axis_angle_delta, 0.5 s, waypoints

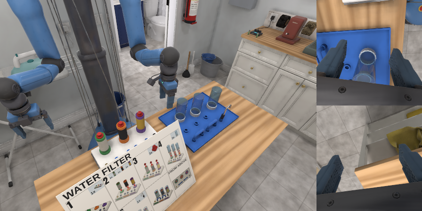R 351 -343 148, 0 0 -100, 0 100 0, 94. L 472 217 182, 7 -6 -100, -99 10 -7, 72. Base. Camera 973 -104 727, -63 35 -70, 47 88 2

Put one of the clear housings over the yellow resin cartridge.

right position: 0.0 0.0 0.0
left position: 0.7 9.6 -0.8; rotation: 0.63 0.38 -0.68 6.0
base: 0.0 0.0 0.0
